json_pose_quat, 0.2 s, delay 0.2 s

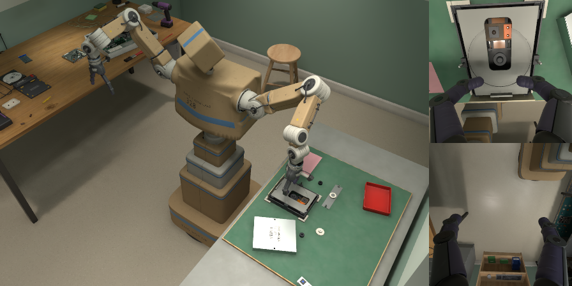R 309 -468 267, 0 0 -100, 0 100 0, 126, tips 0 -74 146, 0 74 147. L 190 555 79, 0 0 -100, 100 -2 0, 50, tips 0 32 132, 0 -34 135. Base. Camera 1207 914 1386, -57 -43 -70, -59 81 -2
{"right": {"position": [0.309, -0.468, 0.267], "rotation": [0.001, 0.000, -1.000, 0.000], "gripper": 0.126, "thumb": [0.000, -0.074, 0.146], "index": [0.000, 0.074, 0.147]}, "left": {"position": [0.190, 0.555, 0.079], "rotation": [0.000, -0.713, -0.701, 0.002], "gripper": 0.050, "thumb": [0.000, 0.032, 0.132], "index": [0.000, -0.034, 0.135]}, "base": [0.000, 0.000, 0.000]}

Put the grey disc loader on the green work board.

{"left": {"rotation": [0.000, -0.713, -0.702, 0.001], "gripper": 0.126, "thumb": [0.000, 0.072, 0.146], "index": [0.000, -0.072, 0.147]}}
